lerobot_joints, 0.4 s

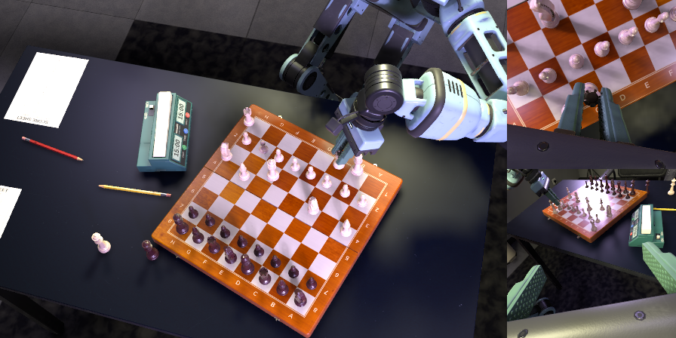R joints 43 64 49 143 -58 75 0, 339 -262 264, 49 78 -39, 85 -52 1, 110. L joints 100 64 -44 125 -97 94 23, 495 284 89, 32 -19 -93, -52 -85 0, 17. Torso joints 229. Base. Camera 1041 638 1232, -31 -37 -88, -65 76 -8
{"right_j1.pos": 43.3, "right_j2.pos": 63.5, "right_j3.pos": 49.2, "right_j4.pos": 143.4, "right_j5.pos": -57.8, "right_j6.pos": 75.5, "right_j7.pos": -0.2, "right_grip.pos": 100, "left_j1.pos": 99.7, "left_j2.pos": 64.2, "left_j3.pos": -43.7, "left_j4.pos": 125.3, "left_j5.pos": -97.2, "left_j6.pos": 93.8, "left_j7.pos": 23.1, "left_grip.pos": 15, "t1.pos": 229.0, "forward.pos": 0.0, "left.pos": 0.0, "turn_left.pos": 0.0}

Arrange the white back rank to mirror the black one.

{"right_j1.pos": 43.3, "right_j2.pos": 63.5, "right_j3.pos": 49.3, "right_j4.pos": 143.4, "right_j5.pos": -57.7, "right_j6.pos": 75.5, "right_j7.pos": -0.2, "right_grip.pos": 100, "left_j1.pos": 97.3, "left_j2.pos": 64.5, "left_j3.pos": -44.5, "left_j4.pos": 125.6, "left_j5.pos": -99.3, "left_j6.pos": 91.6, "left_j7.pos": 22.8, "left_grip.pos": 0, "t1.pos": 229.0, "forward.pos": -0.1, "left.pos": 0.1, "turn_left.pos": 0.0}
